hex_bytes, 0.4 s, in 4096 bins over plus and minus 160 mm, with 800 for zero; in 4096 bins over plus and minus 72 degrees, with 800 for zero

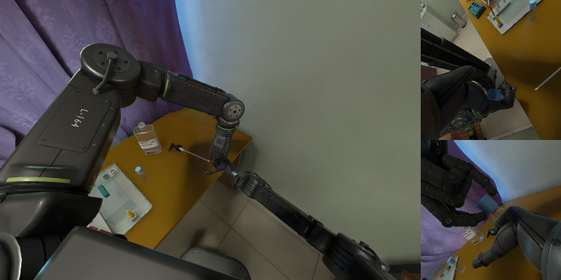R -13 526 341, -100 7 5, 5 -5 100, 29, tips 13 -12 102, 14 29 53, 5 31 58, -8 28 51, -21 34 47. L 35 469 338, 21 95 25, 50 -32 81, 29, tips 12 -18 104, 20 -60 105, 5 -60 105, -8 -34 56, -18 -33 50. Base. Head 14 49. Camera 1396, 0 75 66, 100 0 0

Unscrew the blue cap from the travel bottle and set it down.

8008008008008008009478008008008008008008008008008008008008008008007F67F68058008137C7EE081475D7E980284D8038008537F98008007E580C8007F2800800800800800
